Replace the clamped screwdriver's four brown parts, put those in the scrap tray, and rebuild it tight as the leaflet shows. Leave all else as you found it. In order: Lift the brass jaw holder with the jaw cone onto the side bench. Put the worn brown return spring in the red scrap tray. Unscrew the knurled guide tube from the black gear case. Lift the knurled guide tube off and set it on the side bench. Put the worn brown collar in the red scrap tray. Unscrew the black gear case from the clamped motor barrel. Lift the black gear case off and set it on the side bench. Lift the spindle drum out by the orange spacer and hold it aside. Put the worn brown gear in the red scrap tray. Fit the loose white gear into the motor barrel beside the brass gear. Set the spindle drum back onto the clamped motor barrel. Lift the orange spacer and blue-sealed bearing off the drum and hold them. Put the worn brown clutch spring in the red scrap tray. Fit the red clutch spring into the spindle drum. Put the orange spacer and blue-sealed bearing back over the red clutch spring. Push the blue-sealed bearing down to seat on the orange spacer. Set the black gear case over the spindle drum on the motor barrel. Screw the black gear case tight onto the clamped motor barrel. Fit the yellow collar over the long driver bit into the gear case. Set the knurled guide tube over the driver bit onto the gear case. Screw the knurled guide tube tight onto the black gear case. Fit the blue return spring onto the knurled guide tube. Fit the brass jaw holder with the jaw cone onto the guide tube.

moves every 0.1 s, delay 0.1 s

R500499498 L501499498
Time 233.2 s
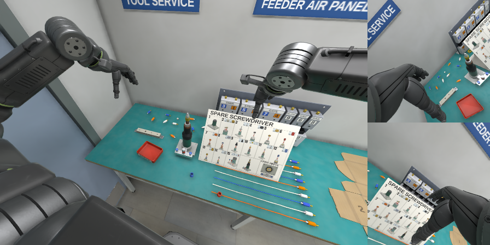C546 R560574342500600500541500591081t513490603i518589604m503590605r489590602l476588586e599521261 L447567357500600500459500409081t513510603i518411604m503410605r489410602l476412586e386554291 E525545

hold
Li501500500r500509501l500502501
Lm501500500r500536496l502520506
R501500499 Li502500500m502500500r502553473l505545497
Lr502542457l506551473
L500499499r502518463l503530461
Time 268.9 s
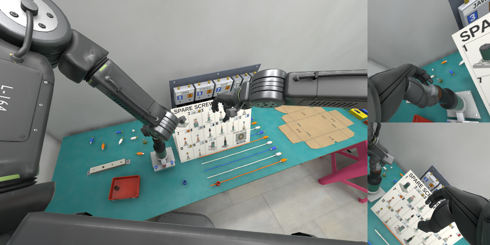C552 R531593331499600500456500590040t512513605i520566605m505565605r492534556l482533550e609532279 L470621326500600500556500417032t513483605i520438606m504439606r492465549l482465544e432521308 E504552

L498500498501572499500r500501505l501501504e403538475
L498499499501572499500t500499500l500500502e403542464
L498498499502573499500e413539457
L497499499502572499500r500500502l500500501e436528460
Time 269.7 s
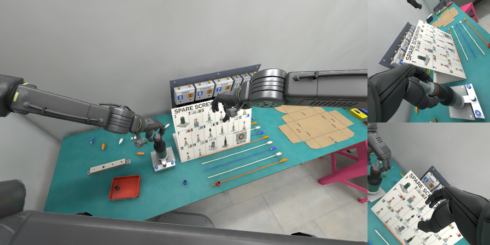C552 R532593331500600500456500590040t512513605i520566605m505565605r492534556l482533550e610532280 L470622325498600498425497434032t513483604i520438605m505438605r492466556l482467549e395535292 E504552

L501498503501533498500e501502502
L501498502501534499500e491526499
L501498501501537499500e486543497
L501498498500542499500
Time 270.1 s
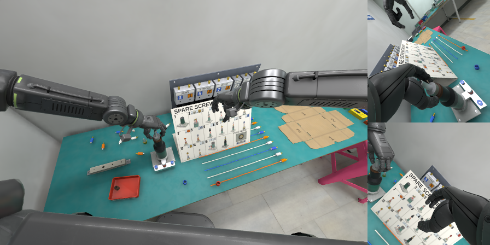C552 R531593331500600500456500590040t512513605i520566605m505565605r492534556l482533550e609532279 L470622326498600500404498472032t513483604i520438605m505438605r492466556l482467550e393538292 E504552

L500498498500551498500
L501498498500560498500e515530518
L502499498500568498500
L502499498499571499500e541512534
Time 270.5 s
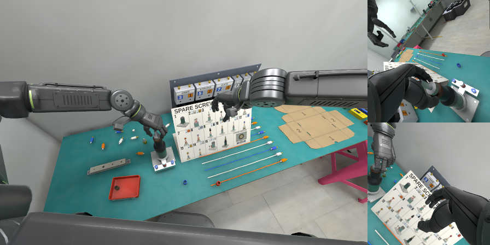C552 R532593331500600500456500590040t512513605i520566605m505565605r492534556l482533550e610532280 L470621326499600500403499526032t513483604i520438605m505438605r492466556l482467550e396549296 E504552

L502499498499573499500e547506535
L502498498500573499500e555491535
L502498498500573500500e562479533
L501499498500573500500e574461530
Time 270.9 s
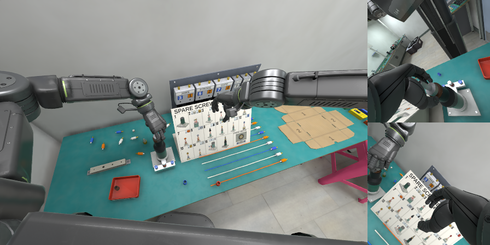C553 R531593331500600500456500590040t512513605i520566605m505565605r492534556l482533550e609532279 L471622326500600500441500581032t513483604i520438605m505438605r492466556l482467550e406550303 E504552

L500499499501573501500e582449523
L499498500501569501500e580449514
L498498500501551502500
L497498500501530502500
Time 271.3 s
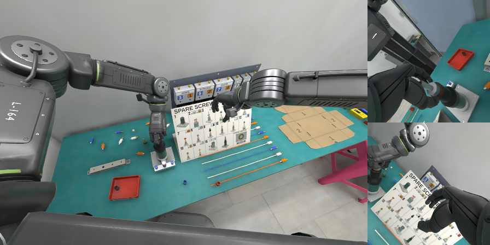C553 R531593331500600500456500590040t512513605i520566605m505565605r492534556l482533550e609532279 L471622325502600500523500597032t513483604i520438605m505438605r492466556l482467550e433534312 E504552

hold
hold
hold
hold
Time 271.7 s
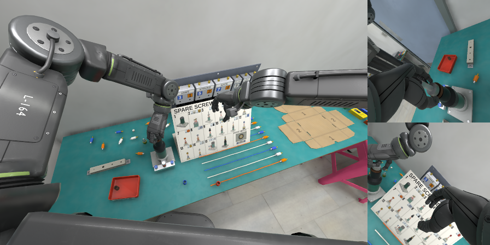C552 R531593331500600500456500590040t512513605i520566605m505565605r492534556l482533550e609532279 L471621326500600500540500592032t513483604i520438605m505438605r492466556l482467550e436532312 E504552

hold
hold
Le503498500
L498500499
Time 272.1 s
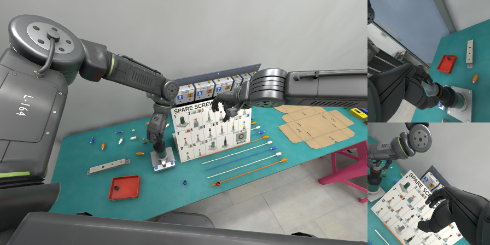C552 R531593331500600500456500590040t512513605i520566605m505565605r492534556l482533550e609532279 L471621326500600500540500592032t513483604i520438605m505438605r492466556l482467550e436532312 E504552

hold
hold
hold
L499499499500497500500t500498500i500502500m500502500
L499499499500494500500t500496500i500504500m500504500
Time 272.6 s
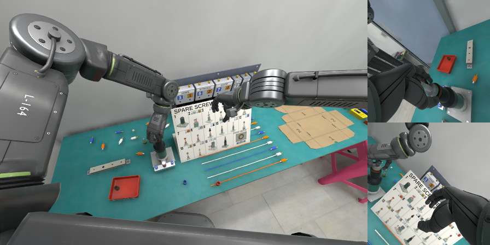C552 R531593331500600500456500590040t512513605i520566605m505565605r492534556l482533550e609532279 L470622326500600500540500592032t513483604i520438605m505438605r492466556l482467550e436531312 E504552

L499499499500489500500t500496500m500504500
L499500499500482500500t500496500i500504500m500504500e486509500
L500500499500467500500t500497500i500504500m500504500
L500500499500450500500t500501500i500502500m500499500e456520494
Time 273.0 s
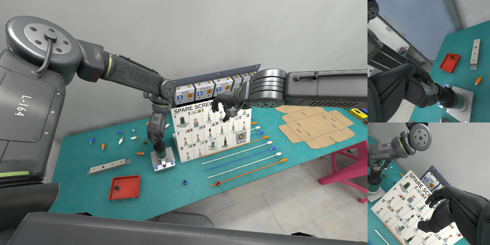C552 R531593331500600500456500590040t512513605i520566605m505565605r492534556l482533550e609532279 L470621326500600500528500596024t513479604i520442605m505442605r492466556l482467550e434532312 E504552

L499499499500437499500t500496499i499501500m500502499r500500499e440527488
L499499500500430499500t501491498i499503499m500504498r500500498l501500498e431532481
L498499500499428499500t501487496i499505498m500506498r500500497e428536473
L498499500499428499500t502488497l501500498e432531467
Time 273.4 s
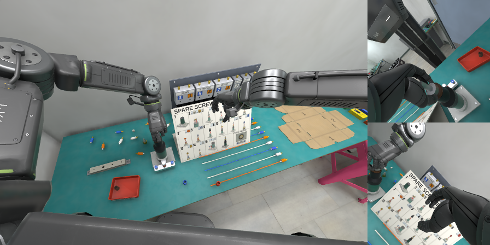C553 R531593331500600500456500590040t512513605i520566605m505565605r492534556l482533550e609532279 L471622326500600501455499589021t513477604i520443605m505444604r492466554l482467549e413541307 E504552

L498499499499427499500i499507499m500506499r500500498l500500498
L499498499500428499500r500500498l500500498
L499498499500429499500r500500498l500500498e458502465
L499499499500431499500i499507498r500500498l500500498e464503467
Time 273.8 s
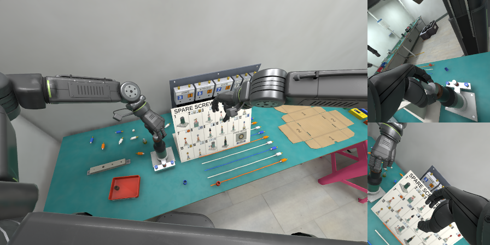C552 R531593331500600500456500590040t512513605i520566605m505565605r492534556l482533550e609532279 L470621326499600501405498532021t513476604i520442606m506443605r492467551l482467546e396545296 E504552

L499499499500435499500e472507472
L500499498500438498500r500500498l500499498e477512476
L500499498500440498500e481522480
L500499498501438498500
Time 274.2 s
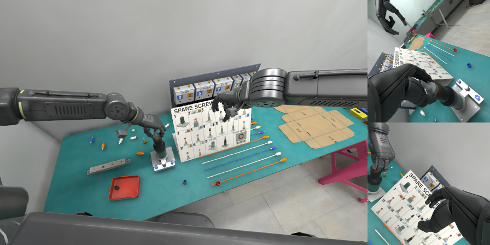C552 R531593331500600500456500590040t512513605i520566605m505565605r492534556l482533550e609532280 L470621326498600499407498464021t513476604i520442605m506443605r492467549l482466544e387548287 E504552

L500499499502434499500r500499499l500499499
L500499500502430499500
L501498500503428499500e523521524
L501499500503427499500e536509538
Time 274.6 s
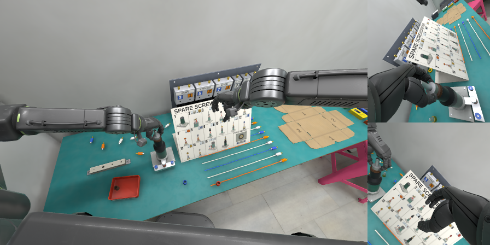C552 R531593331500600500456500590040t512513605i520566605m505565605r492534556l482533550e609532279 L470621325499600498445497417021t513476604i521442605m506443605r492466548l482465543e386555286 E504552

Re499499501 L503499500502432500500i498508498m499507498r499499499e557471553
Re500503501 L503499500502438500500e576436558
L501498500502443502500e588417551
L498498501501440503500e598420538
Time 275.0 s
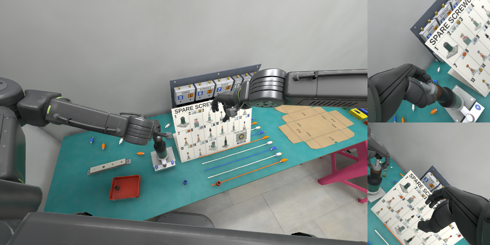C552 R532593331500600500456500590040t512513605i520566605m505565605r492534556l482533550e610532279 L472622325503600498521497402020t510476604i519443605m504443605r491465547l482465543e407544303 E504552

L497498501501435504500t506490498r500499499e596436525
L498498500501430504500e589452515
L498498500501431504500e579464506
L499498500501448503500e556477502
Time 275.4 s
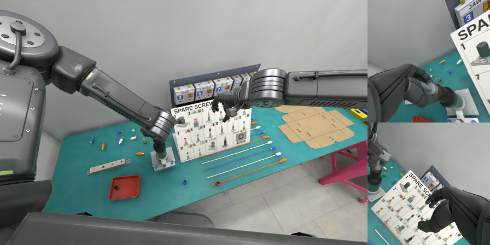C552 R531593331500600500456500590040t512513605i520566605m505565605r492534556l482533550e609532280 L470621326502600499579498439021t513477604i519443605m505445605r491464547l482465543e433527310 E504552

Lt502488497i499506499m500505498
hold
L499498500500496501500
hold
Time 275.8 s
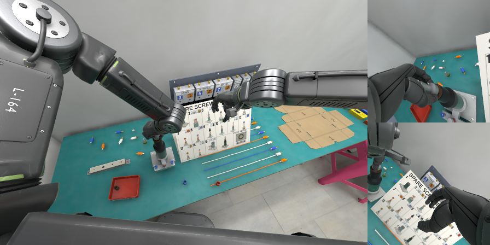C552 R531593331500600500456500590040t512513605i520566605m505565605r492534556l482533550e609532280 L470621326500600500593500462021t513477604i519443605m504445605r491464547l482465543e441524310 E504552

hold
L499499500500503500500t501491498i500504499m500503499
L499499500500506500500t501497500i500501500m500501500
L499499500500511500500t500501500i500499500m500499500
L499499500500518500500t500501500i500499500m500499500
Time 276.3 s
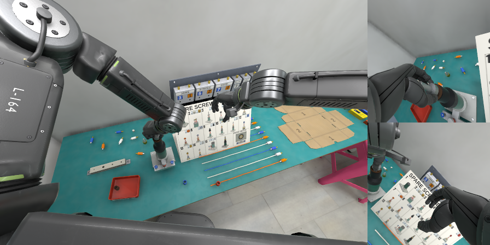C552 R531593331500600500456500590040t512513605i520566605m505565605r492534556l482533550e609532280 L470621326500600500591500459022t513478605i520443605m504444605r491464547l482465543e440523310 E504552

L499499500501534500500t500501500i500498500m500498500e495488494
L499499500501550500500t500502500i500497500m500497500
L499500499500563500500t500503500i500497500m500497500e466494492
L499500497500569500500e437511491
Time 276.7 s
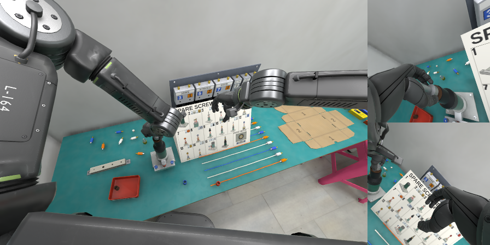C552 R531593331500600500456500590040t512513605i520566605m505565605r492534556l482533550e609532279 L470621326500600500576500435027t513481605i520441605m504442605r491464547l482465543e439521309 E504552

L498500497500572500500e413528485
L498499498501573500500m500499500r500500501l500500501e402539475
L498499499502573500500m501499500r500501503l500502502e402543464
L498499499502573499500m501499500r500502506l501502505e416540458
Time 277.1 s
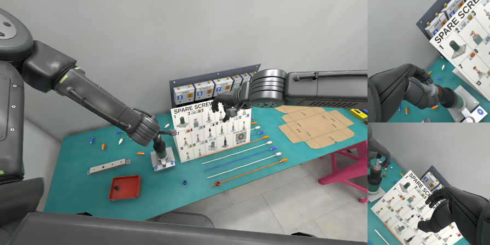C552 R531593331500600500456500590040t512513605i520566605m505565605r492534556l482533550e609532279 L471621326500600498501498400031t513483605i520439605m504440605r491464547l481465543e410529302 E504552

L497499499502572499500r500500504l500501503e435529459
L498498500502570499500i500499500r500500502e462510471
L499498501502560498500r500500502l500500501e486494485
L501497502502548497500e500487496
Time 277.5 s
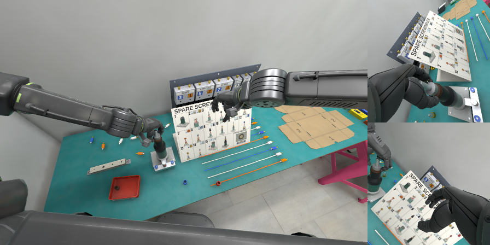C552 R532593331500600500456500590040t512513605i520566605m505565605r492534556l482533550e610532280 L470622325498600498438497422032t513483605i520439605m505439605r491465552l481467547e396535293 E504552

L501497502501538497500l501500501e505490501
L501497503501534498500r500500502l501500501e499505501
L501498502502536499500l500500501e489529498
L501499500501539499500l500500501e485547497
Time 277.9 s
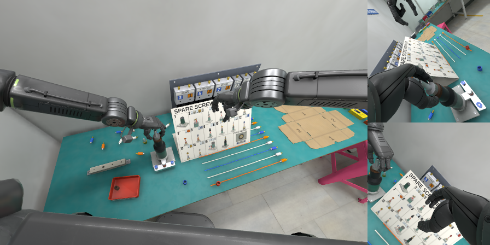C552 R531593331500600500456500590040t512513605i520566605m505565605r492534556l482533550e609532279 L470621326499600499407498464032t513483605i520438605m505439605r492466554l482467548e394534292 E504552

L501499498500545498500l500500501
L500498498499554498500
L501498498499563498500
L502498498500569498500e531521529
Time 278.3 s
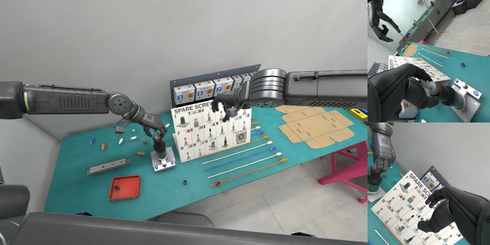C552 R532593331500600500456500590040t512513605i520566605m505565605r492534556l482533550e610532280 L470621326498600500400498504032t513483605i520438605m505439605r492466555l482467549e392546292 E504552

L503498497500572498500e543509535
L502498498500573499500e548501535
L502498498500573500500e558487536
L502499498500573500500e565472533
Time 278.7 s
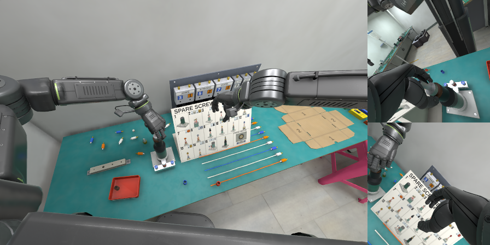C552 R531593331500600500456500590040t512513605i520566605m505565605r492534556l482533550e609532279 L470621326500600501437500578032t513483605i520438605m505439605r492466555l482467550e407550304 E504552

L501499498500573501500e577455529
L500499499500573501500e583446521
L498498500501566502500e577450512
L497498501501546502500
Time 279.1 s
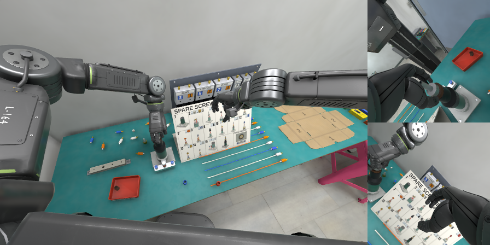C553 R531593331500600500456500590040t512513605i520566605m505565605r492534556l482533550e609532279 L471622325502600500510500599032t513483605i520438605m505439605r492466555l482467550e429536312 E504552

L496498501501526502500
hold
hold
hold
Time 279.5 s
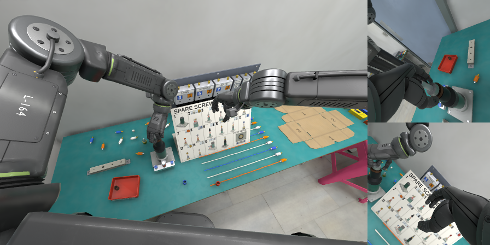C552 R531593331500600500456500590040t512513605i520566605m505565605r492534556l482533550e609532279 L470621326500600500540500592032t513483605i520438605m505439605r492466555l482467550e436532312 E504552

hold
L499499498500497500500t500496500i500504500m500504500
L499499498500493500500t500494500i500505500m500505500
L499500498500489500500i500505500m500505500
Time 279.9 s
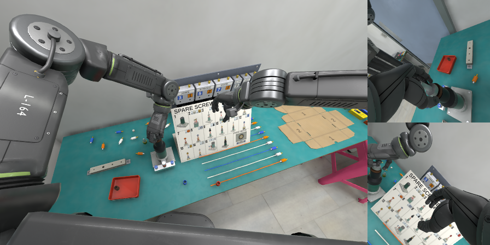C552 R531593331500600500456500590040t512513605i520566605m505565605r492534556l482533550e609532279 L470621326500600500539500592028t513481605i520440606m505441605r492466555l482467550e436532312 E504552

L499500499500482500500t500495500i500506500m500505500
L500500499500467500500t500500499i500504500m500501500e476511498
L500500500500450500500t501495499i500502499m500502499e457519494
L500500500500437500500t501489497i499504498m500505498r500500498l501500498e440528488
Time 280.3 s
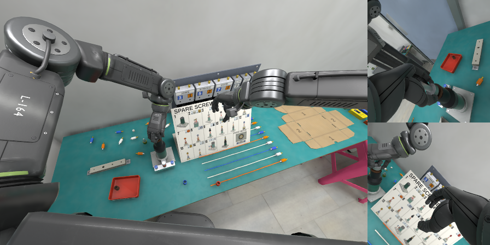C552 R531593331500600500456500590040t512513605i520566605m505565605r492534556l482533550e609532279 L470621326500600500517500599023t512479605i520444606m505443606r492466555l482467550e429534312 E504552

L499500500500430499500t501490498e429534480
L498499499500428499500i499505499r500500498e428534473
L498499499500427499500t501491498r500500498l500500498e432530467
L498499500500427499500t501489497i499506499r500500498
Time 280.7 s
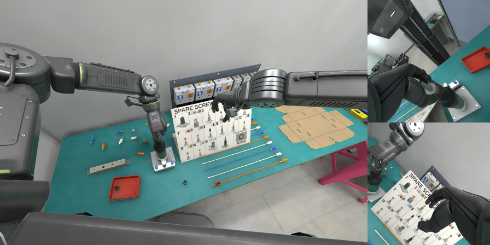C552 R532593331500600500456500590040t512513605i520566605m505565605r492534556l482533550e610532279 L471621326500600501455499589021t513477604i520443605m505444605r492466553l482467548e413542307 E504552

L499499500500428499500t502488497i499507498m500506498r500500498l500500498
L499499500500429499500t502488497r500500498l501499498e458501465
L499499500500431499500r500500498e464503467
L499499499500435499500i499508498r500500498l500499498e470506471
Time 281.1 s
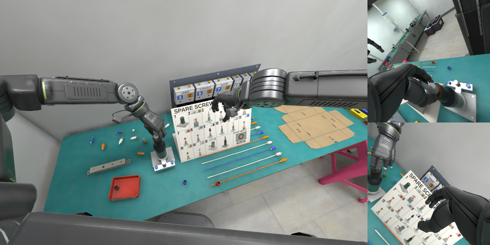C552 R531593331500600500456500590040t512513605i520566605m505565605r492534556l482533550e609532280 L470621326498600500403498522021t513476604i520443605m506444605r492466550l482466545e393545294 E504552

L500499498500438498500r500499498e477513476
L500499498500440498500e481521480
L500499498501438498500
L500499499502435499500m499507497r500499499l500499499
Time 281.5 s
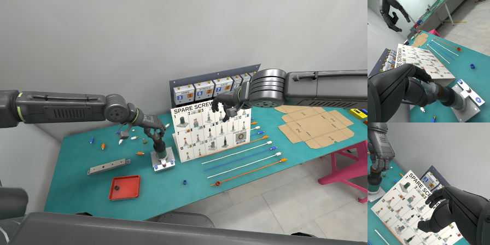C552 R531593331500600500456500590040t512513605i520566605m505565605r492534556l482533550e609532280 L470621326498600498410498457020t513476604i521443605m506443605r492465548l482465543e387550286 E504552

L500499500503431499500
L500498501503428499500e523523523
L501498500503427499500e537509538
Re500500501 L503499499502431499500e558469554
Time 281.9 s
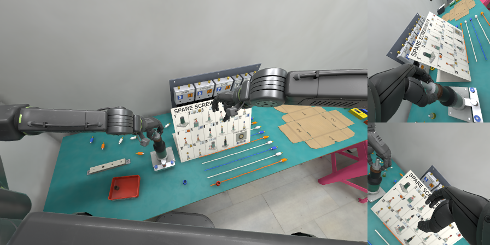C552 R531593331500600500456500590040t512513605i520566605m505565605r492534556l482533550e609532280 L470621326499600498462498408020t513476604i521443605m505444605r492464548l482464543e391557291 E504552

L503499500502436500500e579434558
L500498500502439502500e594414551
L498498501502436503500e601419538
L497497501501432504500t506489497e597438524
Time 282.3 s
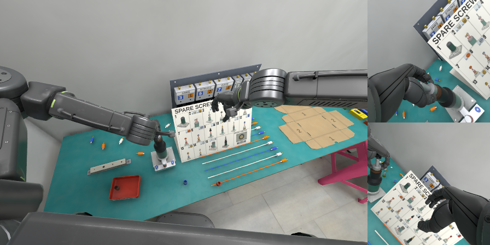C553 R532593331500600500456500590040t512513605i520566605m505565605r492534556l482533550e610532279 L472621325503600498530497405020t510476604i520444605m505443605r492464548l482464543e416537307 E504552

L498498500501428504500e588454513
L499498500501434503500e574467505
L499498500501453502500e551478500
hold
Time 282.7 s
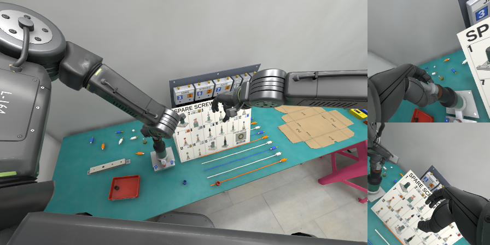C552 R531593331500600500456500590040t512513605i520566605m505565605r492534556l482533550e609532280 L470621326501600500586499448020t513477604i520444605m505445604r492464548l482464543e438525310 E504552

L499498500500489501500
hold
Lt502487497m500505499
hold
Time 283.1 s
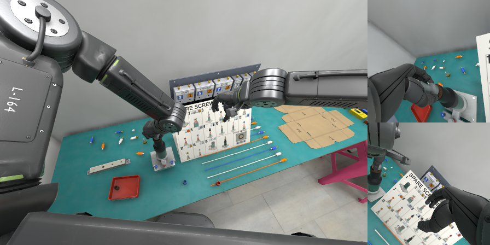C552 R531593331500600500456500590040t512513605i520566605m505565605r492534556l482533550e609532279 L470621326500600500593500462021t513477604i520444605m505445605r492464548l482464543e441523310 E504552

L499499500500501500500t501491498i499504499m500503499
L499499500500503500500t501498500i500501500m500501500
L499499500500507500500t501501500i500499500m500499499
L499499499500512500500t501501500i500498500
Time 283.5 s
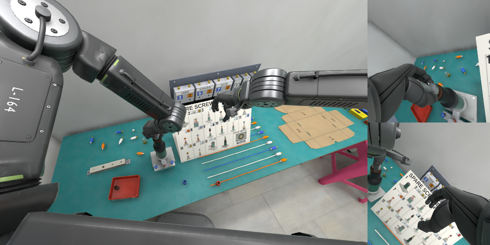C552 R531593331500600500456500590040t512513605i520566605m505565605r492534556l482533550e609532279 L470621326500600500592500460023t513479605i520443605m505444605r492464548l482464543e441523310 E504552

L499499499501520500500t500501500i500498500m500498500
L499499500501537500500t500502500i500497500m500497500e492489495
L499500500500553500500t500503499m500496500
L499500498500565500500i500498500m500498500e459497492
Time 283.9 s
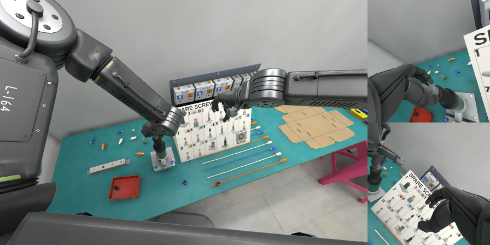C552 R531593331500600500456500590040t512513605i520566605m505565605r492534556l482533550e609532279 L470621326500600500579500439028t513481605i520441605m505441605r492464548l482464543e440522309 E504552

L499500497500570500500t500502499e431515490
L499499497500572500500t500501500e409531483
L499499498501573499500r500500501l500501502e400540472
L498499499501573499500t499500500m500499500l500501503e404542462
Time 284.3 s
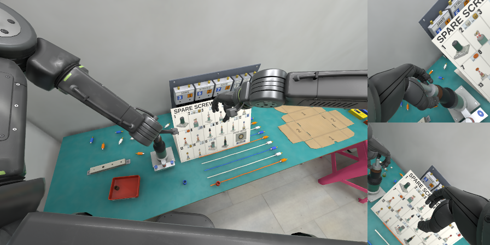C552 R531593331499600500456500590040t512513605i520566605m505565605r492534556l482533550e609532279 L470621326500600498507498400031t514484604i520439605m505440605r492464548l482465543e416526304 E504552

L498499499502573499500t499499500i500499500r500502505l501502505e418538457
L497499499502572499500r500501503l500501502e440526461
L498499500502568499500l501502503e467507474
L500498501502557498500r500500502e490492488
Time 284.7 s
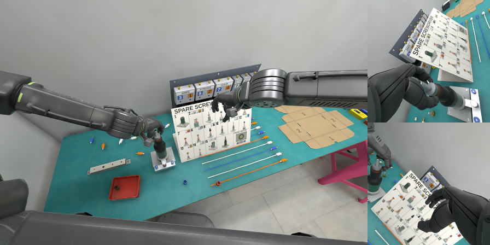C552 R532593331500600500456500590040t512513605i520566605m505565605r492534556l482533550e610532280 L470621325498600498442497418032t513483604i520438605m505439605r492466551l482467547e398534295 E504552

L501497502502546497500e503487498
L501497503501537497500l500500501e506491502
L501497503501535498500r500500502e498510501
L501498502501537499500e488535498
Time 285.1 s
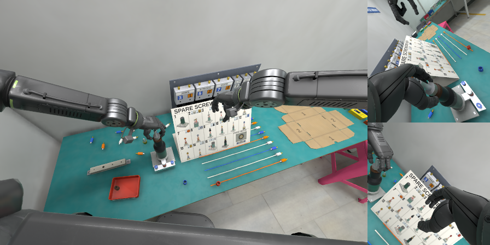C552 R531593331500600500456500590040t512513605i520566605m505565605r492534556l482533550e609532279 L470621325499600499410498457032t513483604i520438605m505439605r492466553l482468549e395532292 E504552

L501498500501541499500l500499501e486549498
L501498497500548499500r500500501
L500498497500557498500
L501498498499565498500
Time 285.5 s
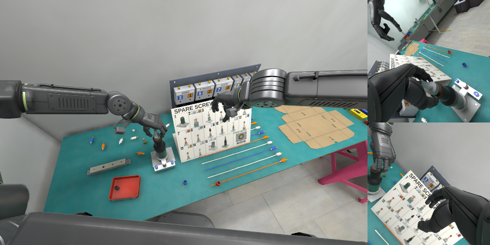C552 R532593331500600500456500590040t512513605i520566605m505565605r492534556l482533550e610532280 L470621326498600500400498500032t513483604i520438605m505439605r492466555l482467550e392543291 E504552

L502498498499570498500e536518532
L502499498499573498500e544508535
L502499498500573499500e550498535
L502499498500573499500e559485535
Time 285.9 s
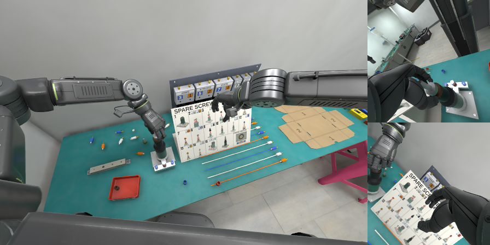C553 R531593331500600500456500590040t512513605i520566605m505565605r492534556l482533550e609532279 L470621326500600500434500575032t513483604i520438605m505439605r492466555l482467550e404550302 E504552

L502499498500573500500e570467533
L501499498500573501500e580450527
L500498499501573501500e585445519
L498497500501561502500e571453509
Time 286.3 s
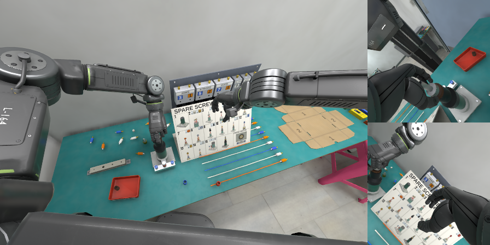C553 R531593331500600500456500590040t512513605i520566605m505565605r492534556l482533550e609532279 L471621325502600500496501600032t513483604i520438605m505439605r492466555l482467550e419543309 E504552

L496497501501540502500
hold
hold
hold
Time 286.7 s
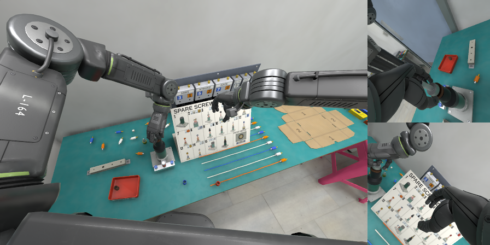C552 R531593331500600500456500590040t512513605i520566605m505565605r492534556l482533550e609532279 L470621326500600500539500592032t513483604i520438605m505439605r492466555l482467550e436531312 E504552

hold
hold
L500500498500498500500t500496500i500505500m501504500
L500500498500494500500
